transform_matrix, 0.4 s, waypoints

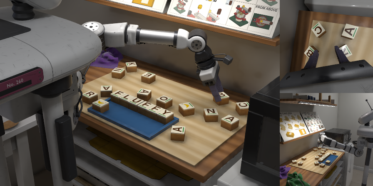R 810 -208 939, 26 -31 -91, -91 -40 -12, 54. Base. Camera -408 -843 1624, 69 57 -45, 64 -77 0
matrix: 0.322 -0.910 0.262 0.810 -0.863 -0.396 -0.314 -0.208 0.389 -0.125 -0.913 0.939; gripper: 0.054
base: 0.000 0.000 0.000

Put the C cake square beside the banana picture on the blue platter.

matrix: 0.610 -0.676 0.413 0.871 -0.564 -0.737 -0.374 -0.282 0.557 -0.005 -0.831 0.916
